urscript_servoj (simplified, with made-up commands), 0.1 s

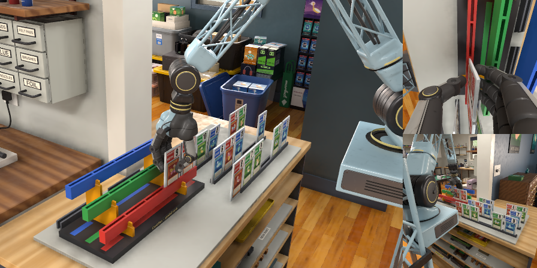R joints -23 32 5 111 -10 33 40, 635 271 154, 9 -1 -100, 99 -8 9, 14, tips 0 -20 176, 30 18 178, 0 17 178, -30 18 178. Torso joints 582. Base. Camera 92 1245 743, 39 -83 -40, -89 -45 5
servoj([-0.3980, 0.5618, 0.0806, 1.9370, -0.1721, 0.5708, 0.6897])
rq_move(232)
set_thumb([0.000, -0.020, 0.176])
set_index([0.030, 0.018, 0.178])
set_middle([0.000, 0.017, 0.178])
set_ring([-0.030, 0.018, 0.178])
set_torso([0.582])
set_base([0.000, 0.000, 0.0000])

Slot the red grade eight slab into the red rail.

set_thumb([0.000, -0.019, 0.176])
set_base([0.000, 0.000, 0.0001])
